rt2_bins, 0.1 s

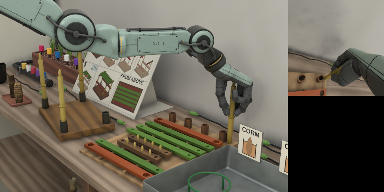R 824 -304 124, 0 0 -100, 92 -38 0, 7, tips 20 42 148, 31 68 150, 8 69 149, -13 48 73. Base. Camera -102 -1101 585, 56 76 -33, 80 -60 -1

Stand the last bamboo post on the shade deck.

0 128 128 137 128 128 128 255 128 128 128 128 128 128 128 128 128 128 128 127 128 128 128
